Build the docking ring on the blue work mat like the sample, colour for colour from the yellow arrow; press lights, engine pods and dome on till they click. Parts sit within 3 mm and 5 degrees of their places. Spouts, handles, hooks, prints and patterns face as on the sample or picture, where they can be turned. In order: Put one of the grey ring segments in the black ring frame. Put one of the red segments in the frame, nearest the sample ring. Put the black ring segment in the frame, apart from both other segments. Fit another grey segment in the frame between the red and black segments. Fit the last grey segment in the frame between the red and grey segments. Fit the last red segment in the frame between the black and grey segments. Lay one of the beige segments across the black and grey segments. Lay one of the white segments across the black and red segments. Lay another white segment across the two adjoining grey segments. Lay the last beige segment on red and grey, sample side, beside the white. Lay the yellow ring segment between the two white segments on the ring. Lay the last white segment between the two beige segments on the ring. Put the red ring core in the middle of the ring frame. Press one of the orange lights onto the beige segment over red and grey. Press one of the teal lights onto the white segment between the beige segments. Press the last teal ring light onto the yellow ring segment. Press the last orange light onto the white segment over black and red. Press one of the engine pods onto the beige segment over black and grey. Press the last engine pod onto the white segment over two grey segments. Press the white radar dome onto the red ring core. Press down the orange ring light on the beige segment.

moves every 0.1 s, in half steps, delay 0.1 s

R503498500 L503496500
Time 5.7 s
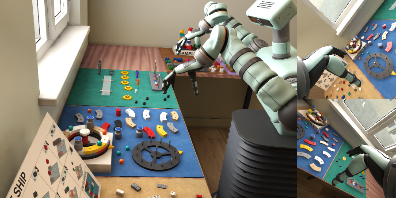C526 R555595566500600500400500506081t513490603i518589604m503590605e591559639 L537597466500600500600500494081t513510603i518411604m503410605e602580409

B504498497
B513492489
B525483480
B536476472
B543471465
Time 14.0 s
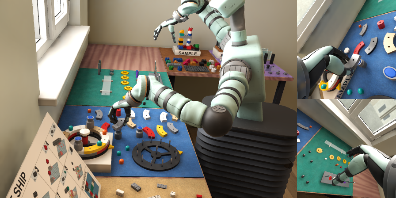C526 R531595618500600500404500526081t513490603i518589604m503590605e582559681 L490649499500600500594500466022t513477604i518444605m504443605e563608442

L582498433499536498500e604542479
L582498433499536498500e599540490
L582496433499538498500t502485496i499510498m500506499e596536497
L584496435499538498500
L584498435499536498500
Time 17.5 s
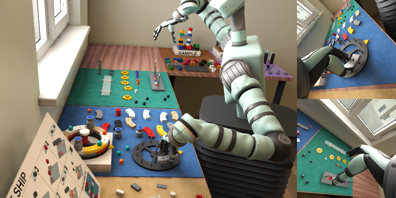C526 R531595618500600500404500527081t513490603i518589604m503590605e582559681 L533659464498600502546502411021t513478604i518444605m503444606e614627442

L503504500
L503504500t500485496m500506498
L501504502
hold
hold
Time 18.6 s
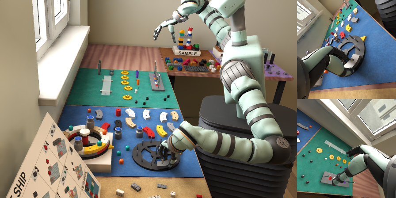C526 R531595618500600500404500527081t513490603i518589604m503590605e582559681 L533665464497600502546503411022t513478604i518444605m504443605e614631444

Lt500502500i500498500m500498500
Lt500502500i500498500m500498500
L501494502t500506500i500495500m500494500
L501474504500498500500t500505500
L497454507500496500500m500497500
L482442520500490500500t500501500
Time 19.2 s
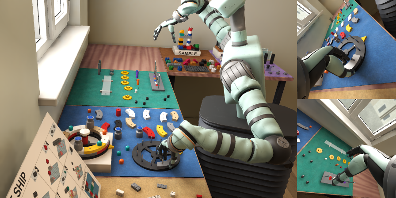C526 R531595618500600500404500526081t513490603i518589604m503590605e582559681 L533663464497600502546503411034t512484604i518438605m503437606e614630444

L464442536500482500500
L446458552500474500500
L434478563500468500500e437494489
L428488567500464500500e427496491
L424494570500464500500e418488493
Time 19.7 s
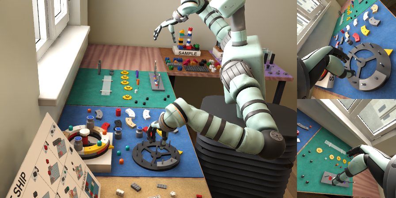C526 R531595618500600500404500527081t513490603i518589604m503590605e582559681 L521652475498600501562502422036t512485604i518437605m503437606e604623439

L426496571501464502500e413480496
L427496570500464503500e407472501
L426496571500464500500e396464506
L424496572501464502500e389460517
L424498570501462502500e391468527
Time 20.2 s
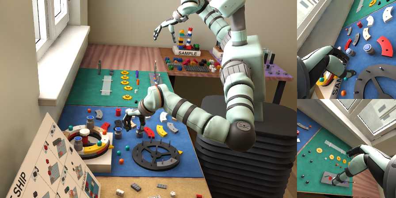C526 R531595618500600500404500527081t513490603i518589604m503590605e582559681 L500651494500600500585500448036t512485604i518437605m503437606e578616438

L425496567501462502500e392492541
L425494567501464502500e393526557
L426498568501464502500e398548571
L434512565501468502500e414554575
L447528556498474501500e434554570
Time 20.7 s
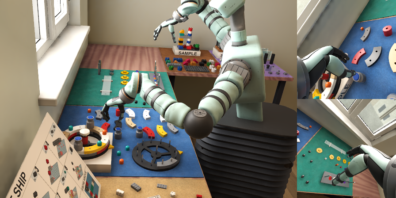C526 R531595618500600500404500527081t513490603i518589604m503590605e582559681 L479652512500600500598500481036t512485604i518437605m503437606e549616451

L469536535498484501500
L487534517
L498522504501498502500
L501508502
hold
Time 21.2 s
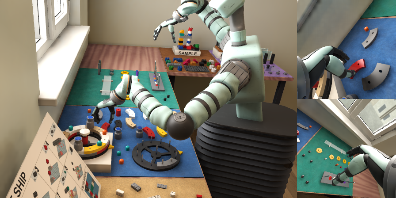C526 R531595618500600500404500527081t513490603i518589604m503590605e582559681 L470660521500600500600500494036t512485604i518437605m503437606e541625461

hold
hold
L503498500
R503498500
R503500500e500496500 L503498500e503498508
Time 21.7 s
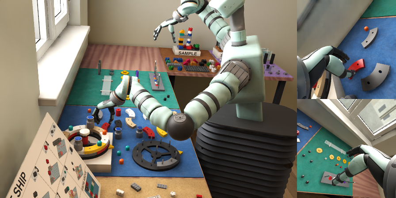C526 R531595618500600500404500527081t513490603i518589604m503590605e582559681 L470661521500600500600500494036t512485604i518437605m503437606e541626461

Re503490500 Le505492511
Re503486500 L503498500e508490511
Re501488502 Le509490513
R501500502e503484500 Le511486515
Re504482499 Le511484515
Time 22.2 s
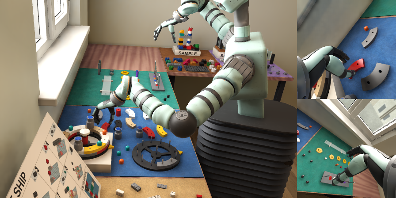C526 R531595618500600500404500527081t513490603i518589604m503590605e583556681 L470661521500600500600500494036t512485604i518437605m503437606e543623463

Re503480498 Le512482516
Re503480498 Le513478518
Re503478498 Le513474518
Re503478498 Le511476519
Re502480496 Le511476519
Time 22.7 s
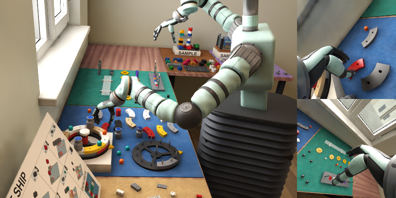C526 R531595618500600500404500527081t513490603i518589604m503590605e584549681 L470661521500600500600500494036t512485604i518437605m503437606e547617466

Re502480496 Le511474519
Re502480496 L503498500e510474520
R503496500e502482496 Le510474520
Re502482496 L503496500e508472521
Re502482496 L503496500e507474520
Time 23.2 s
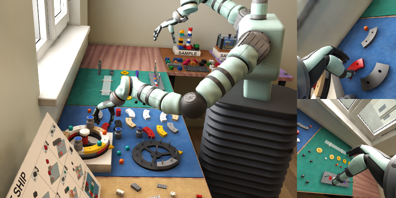C526 R531595618500600500404500527081t513490603i518589604m503590605e585543680 L470661521500600500600500494036t512485604i518437605m503437606e550609471

Re500486497 Le505478516
Re500490497 L503496500e503482515
R502496499e500492497 Le502484513
Re500492497
R503494500 L502494499
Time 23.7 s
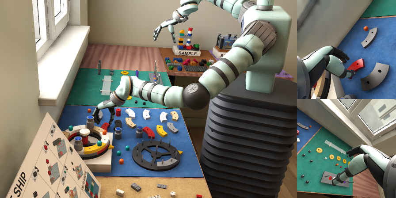C526 R531595618500600500404500526081t513490603i518589604m503590605e586539679 L470661521500600500600500494036t512485604i518437605m503437606e552603475

hold
hold
hold
hold
hold
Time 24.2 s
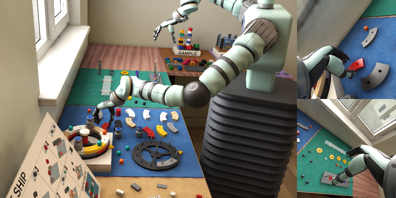C526 R531595618500600500404500526081t513490603i518589604m503590605e586538679 L470661521500600500600500494036t512485604i518437605m503437606e552603475

L502508499
L502522499t500497500i500503500m500504500
L503524500t500495500i500505500m500506500
L502520499498500501500t500495500i500505500m500506500
L502510499t500495500i500505500m500506500
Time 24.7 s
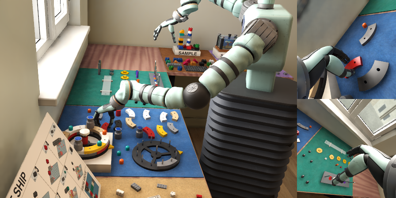C526 R531595618500600500404500527081t513490603i518589604m503590605e586538679 L470666520500600500600500494029t513482604i518440605m503441606e553604476

Lt500496500i500505500m500506500
Lt500496500i500505500m500506500
Lt500499500i500501500m500501499
Lt501492498i500504498m500502498
Lt501486496i500507498m500504498
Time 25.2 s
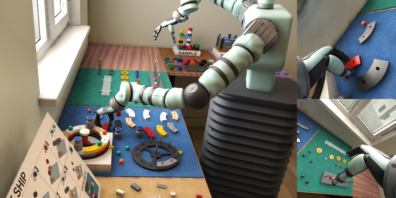C526 R531595618500600500404500527081t513490603i518589604m503590605e586538679 L470667520500600500600500494022t513480605i518445606m503445606e553605477

L501492502t502483495i499510497m500506498
L503474500t501484495
L506454495i499511497m501507498
L519444482
L533444467500498500500
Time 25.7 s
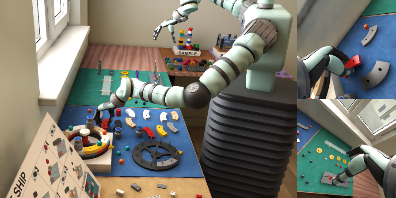C526 R531595618500600500404500526081t513490603i518589604m503590605e586538679 L471661519499600499600501494020t513477604i517445605m503445606e553603475

L547458449
L559472435502496499500e546470430
R503498500 L566486425
L570494422499496498500
L571500421499496498500
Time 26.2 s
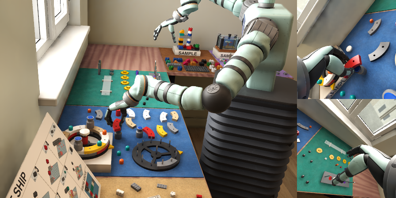C526 R531595618500600500404500527081t513490603i518589604m503590605e586537679 L485653503499600500600501497020t513478604i517445605m504446606e564596457

L570498422500496500500
L568498426500496500500
L562500433
L544508451499498498500
L524514472
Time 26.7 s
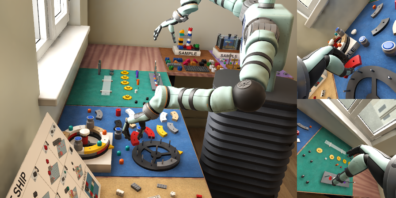C526 R531595618500600500404500527081t513490603i518589604m503590605e586538679 L503654483499600500600501500020t513478604i517445605m504446606e581585441

L512510489
L505504496
hold
L503496500
hold
hold
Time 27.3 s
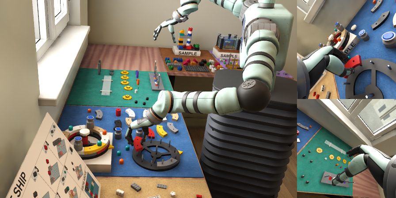C526 R531595618500600500404500526081t513490603i518589604m503590605e586538679 L505656480500600499600500500020t513478604i517445605m504446606e584584439

hold
L504498502501504502500
L506498501502510503500
L506498501
L503500500
L501502502
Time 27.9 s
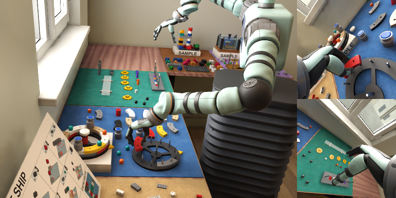C526 R531595618500600500404500527081t513490603i518589604m503590605e586538679 L506657480499600500600501496020t513478604i517445605m504446606e585583439

L501502502
L503502500
L504504502
hold
hold
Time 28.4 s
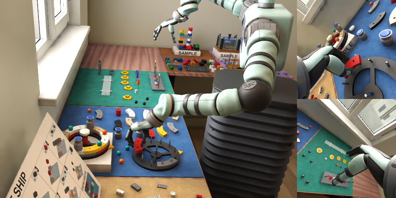C526 R531595618500600500404500527081t513490603i518589604m503590605e586538679 L506658480499600500600501496020t513478604i517445605m504446606e585585439

hold
L501500502500502500500
L501504502498502501500
L501506502
L503504500
L503504500
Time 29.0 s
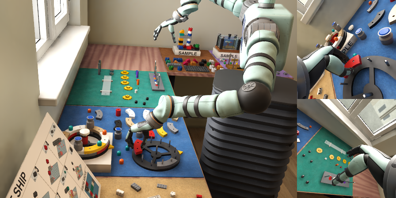C526 R531595618500600500404500527081t513490603i518589604m503590605e586538679 L505660480498600500600502495020t513478604i517445605m504446606e585586440

L503504500
hold
hold
hold
L502504503
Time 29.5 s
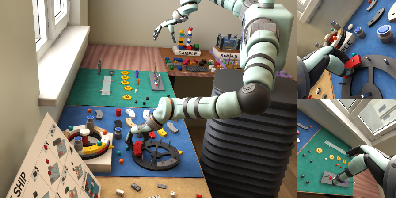C526 R531595618500600500404500527081t513490603i518589604m503590605e586538679 L506661480498600500600502495020t513478604i517445605m504446606e585587440

L502512503500502500500t500484496m500507497
L504514502498502501500
L504512502t500488497i500508498m500505498
L503506500t500496499i500503499m500502499
Lt500501500i500499500m500499500
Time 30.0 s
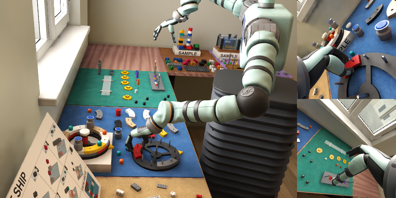C526 R531595618500600500404500526081t513490603i518589604m503590605e586538679 L506665480498600499600502494020t513478604i517445606m503445606e586590441

L503498500t500501500i500499500m500499500
Lt500502500i500498500m500498500
Lt500502500i500498500m500498500
L501494502t500506500i500494500m501493500
L501474504m500493500
L500452510t500503500
L491442529t500501500m500498499
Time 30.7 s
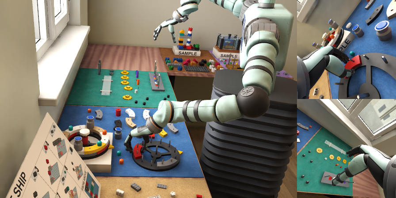C526 R531595618500600500404500527081t513490603i518589604m503590605e586538679 L505663480498600499600502494033t513484604i518438606m504438606e585589441

L479442550500498500500e466488507
L470458571502496499500
L465476587502496499500
L460488595499496498500
L460494598499494498500
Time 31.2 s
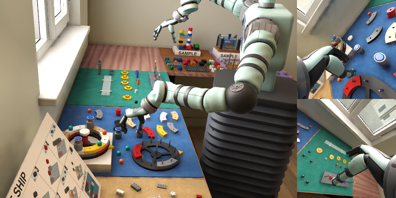C526 R531595618500600500404500527081t513490603i518589604m503590605e586537679 L499652496498600500600502497036t513485604i518437606m504436605e576590446

L460496598502494499500
L462498597503496500500
L465512587501496502500
L471526573500496500500
L483532545
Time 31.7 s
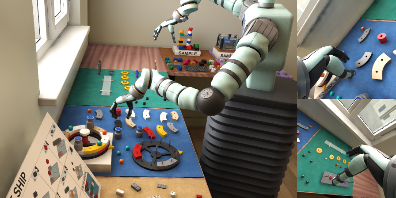C526 R531595618500600500404500527081t513490603i518589604m503590605e586537679 L487653522500600500600500502036t513485604i518437606m504436605e561604467

L494534519
L501520504
L503506500
hold
L502498499
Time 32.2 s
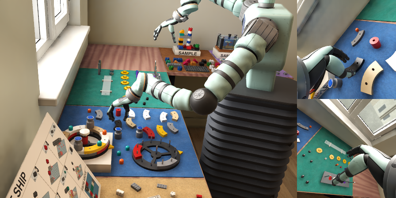C526 R531595618500600500404500527081t513490603i518589604m503590605e586537679 L485660528500600500600500503036t513485604i518437606m504436605e559608474

hold
hold
L503510500
L503524500500498500500t500497500i500504499m500502500
L502526499t500495500i500506499m500504500
L502522499t500495500i500505500m500504500
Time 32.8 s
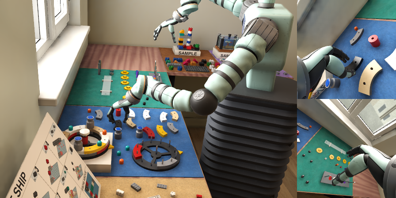C526 R531595618500600500404500527081t513490603i518589604m503590605e586537679 L485664528500600500600500503035t513484604i518438605m504436605e559609475

L503512500t500496500i500504500m500504500
Lt500496500i500504500m500504500
Lt500496500i500502500m500504500
Lt500501500i500499500m500504500
Lt500497499i500502500m499500500
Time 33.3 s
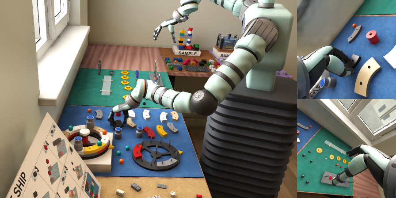C526 R531595618500600500404500527081t513490603i518589604m503590605e586537679 L485667528500600500600500503024t513479605i518443605m504442605e560610476

Lt501490497i500507498m500501499
L502494499t501483495i500510497m500503498
L504478499i500510497m500505498
L506458498500498500500e493488487
L516444491498492501500e498488480
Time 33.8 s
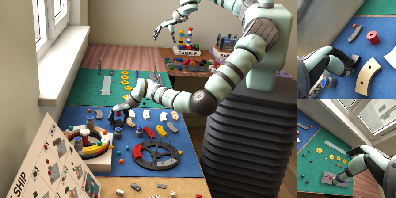C526 R531595618500600500404500527081t513490603i518589604m503590605e586537679 L485665528500600500600500503022t512477604i518444605m504442605e560609475

L527442483498484501500e509494479
L540456473500476500500
L550472466500470500500
L556488465500466500500
L557496463500466500500
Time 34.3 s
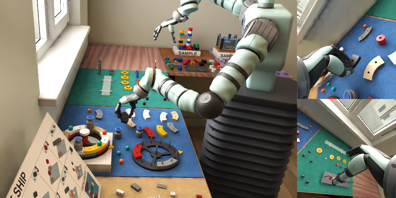C526 R531595618500600500404500527081t513490603i518589604m503590605e586537679 L493654522500600500598501521022t512477604i518444605m503443605e564609469

L559498462500466500500
L559498462500464500500e545524494
L557498463499464498500e544524500
L557498463499466498500e550528504
L559500462499466498500e555530507
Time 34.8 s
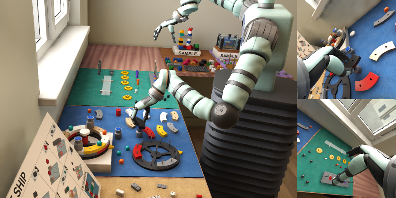C526 R531595618500600500404500526081t513490603i518589604m503590605e586538679 L509653512499600500586500551022t512477604i518444605m503443605e577616466

L559500462497464500500e558530512
L559498462498464501500
L559500462500464500500
L556502465499466498500
L551504468499470498500
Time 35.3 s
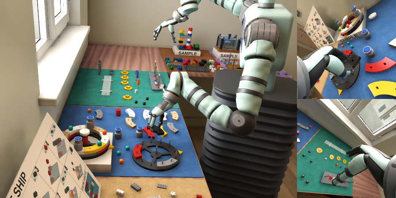C526 R531595618500600500404500527081t513490603i518589604m503590605e586538679 L524653501499600500565500576022t512477604i518444605m503443605e594623469

L537510476499478498500e534510510
L522516486497486500500e516500498
L511512495e507500500
L506504498500498500500e504502502
hold
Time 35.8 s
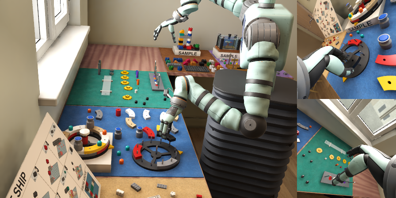C526 R531595618500600500404500527081t513490603i518589604m503590605e586538679 L533656496500600499550501587022t512477604i518444605m503443605e603626472

hold
hold
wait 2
L501500502500496500500
L501500502502492499500
L503500500
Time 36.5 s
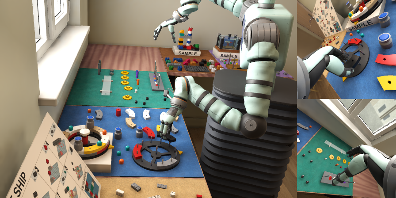C526 R531595618500600500404500527081t513490603i518589604m503590605e586538679 L533657496500600500549500587022t512477604i518444605m503443605e604626473

L503500500
L502502499t503485496i499510497
L502504499
L502504499
L502504499
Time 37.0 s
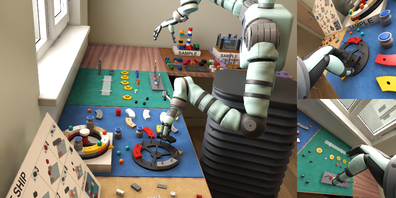C526 R531595618500600500404500526081t513490603i518589604m503590605e586538679 L533658496500600500547500588022t513477604i518444605m503443605e604627474

hold
hold
hold
L504500502500502503500t501485496
L504502502501506504500
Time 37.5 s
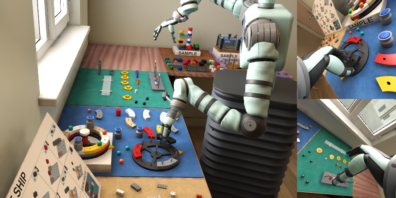C526 R531595618500600500404500527081t513490603i518589604m503590605e586538679 L533659496500600500547500588021t514477604i517444605m503443605e604627473

L503502500
L501502502
L501502502
L501502502
L503504500
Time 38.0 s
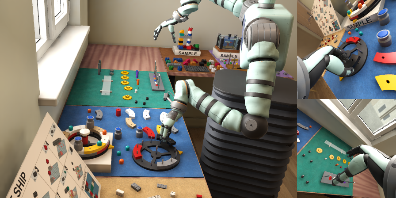C526 R531595618500600500404500527081t513490603i518589604m503590605e586538679 L533660496498600501549500587021t513477604i517444605m503443605e604625470

L503504500
hold
Lt500486496m501505498
L501498502
hold
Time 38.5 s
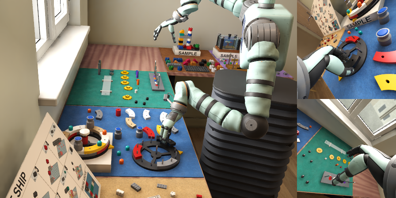C526 R531595618500600500404500527081t513490603i518589604m503590605e586538679 L533661496498600501549500587021t513477604i517444605m504443605e604625470

hold
L503512500
L503522500499502498500t500489497i500508498m500504499e491492487
L503516500t500496499i500503499m500501499
L502506499t500501500i500499500m500499500
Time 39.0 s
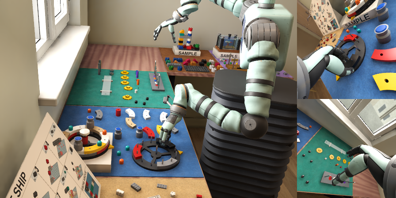C526 R531595618500600500404500527081t513490603i518589604m503590605e586538679 L533665496499600500550500587022t513477604i518444605m504442605e603624469

Lt500501500i500499500m500499500
Lt500502500i500498500m500498500
Lt500502500i500498500m500497500
L503494500t500505500i500495500m500496500
L502474503i500496500
L503454508500504500500
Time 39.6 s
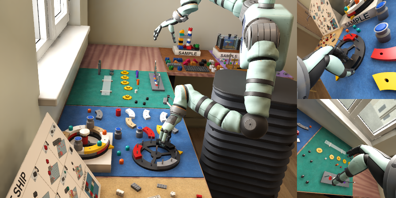C526 R531595618500600500404500527081t513490603i518589604m503590605e586538679 L533664496499600500550500587031t513482604i518439605m504438605e603624468

L509452526500516500500
L513460545498526501500t500501500e493500500
L514476554500532500500
L515492558500536500500
L516498560500536500500
